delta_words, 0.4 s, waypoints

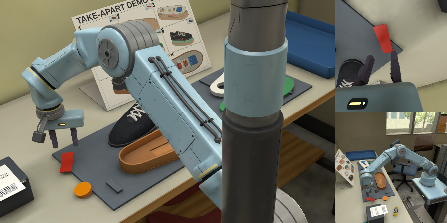R -329 744 990, -1 100 -1, -100 -1 -10, 40. Base. Camera 812, -3 56 83, 100 6 0

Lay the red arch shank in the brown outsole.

R left 2 down 47 away 1
